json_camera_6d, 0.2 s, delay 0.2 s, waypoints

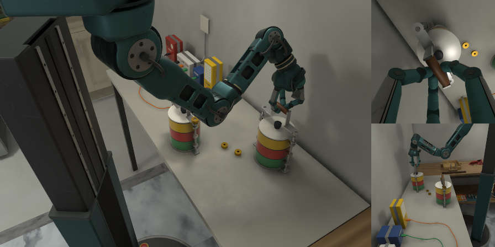R 327 -58 976, 11 72 69, -85 -29 44, 11, tips 0 -9 147, 20 12 153, -7 4 147. Base. Camera 860, -4 -75 -66
{"arm": {"position": [0.327, -0.058, 0.976], "rotation": [-0.512, 0.633, -0.580, -0.852, -0.287, 0.438], "gripper": 0.011, "thumb": [0.000, -0.009, 0.147], "index": [0.020, 0.012, 0.153], "middle": [-0.007, 0.004, 0.147]}, "base": [0.000, 0.000, 0.000]}

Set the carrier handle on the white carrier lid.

{"arm": {"position": [0.328, -0.041, 0.991], "rotation": [-0.513, 0.578, -0.635, -0.858, -0.317, 0.405], "gripper": 0.000, "thumb": [0.000, -0.003, 0.144], "index": [-0.007, -0.004, 0.137], "middle": [0.006, -0.004, 0.139]}, "base": [0.000, 0.000, 0.000]}
